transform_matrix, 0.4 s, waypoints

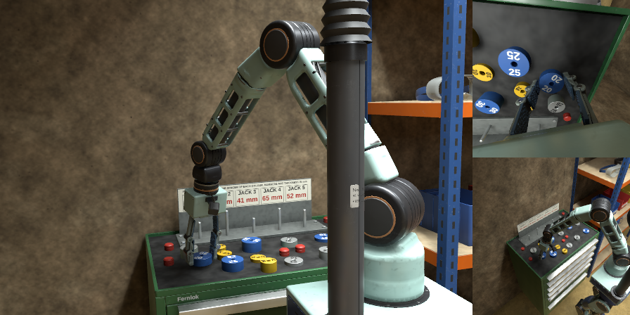R 472 265 36, 19 7 -98, -33 94 1, 57. Base. Camera -647 432 440, 96 -23 -13, -24 -97 -3
matrix: -0.925 -0.332 0.185 0.472 -0.324 0.943 0.072 0.265 -0.199 0.007 -0.980 0.036; gripper: 0.057
base: 0.000 0.000 0.000

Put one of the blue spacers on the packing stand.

matrix: -0.952 -0.231 0.198 0.600 -0.226 0.973 0.051 0.247 -0.205 0.004 -0.979 0.098; gripper: 0.046
